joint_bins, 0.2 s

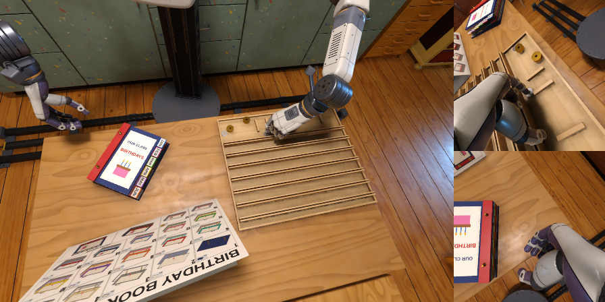R joints 59 49 -63 109 64 -82 104, 529 -153 102, -16 59 -79, 67 -52 -53, 31, tips 15 24 124, 21 70 125, 4 70 125, -13 71 121, -27 73 109. L joints 60 82 -79 91 114 -63 -77, 434 464 35, -5 16 -99, -27 95 17, 49, tips 15 -3 124, 14 -90 125, 6 -43 74, -10 -40 66, -21 -39 60. Torso joints 657. Base. Camera 815 269 656, -40 3 -92, -11 99 8

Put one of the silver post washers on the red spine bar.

128 128 128 128 128 128 128 82 128 128 128 128 128 128 128 128 128 128 128 128 128 128 128 128 128 128 127 128 128 127 131 128 128 128 128 128 128 128 128 128 128 128 128 128 128 128 128 128 128 128
